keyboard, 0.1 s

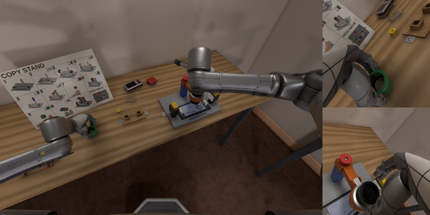R 182 486 514, 1 100 1, 62 -1 79, 72, tips 11 7 134, 25 95 136, 7 94 136, -11 43 71. L -356 655 366, 0 100 0, -1 0 -100, 52, tips 13 -15 134, 26 -82 136, 7 -84 135, -11 -43 71. Base. Head 0 52. Camera 679, 0 79 62, 100 0 0

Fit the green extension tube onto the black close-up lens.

R> d5 s2 L> r4 x18 thumb 0 -7 -2 index 0 4 -2 middle 0 4 -2
